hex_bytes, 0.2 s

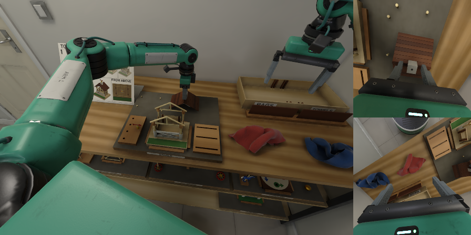R 338 259 386, 0 100 1, -90 0 44, 110. L 43 486 634, -1 100 0, 13 0 99, 50. Camera 573, 0 73 69, 100 0 0

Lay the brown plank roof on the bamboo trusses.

8008008008008008000007FF803804800800800E8E
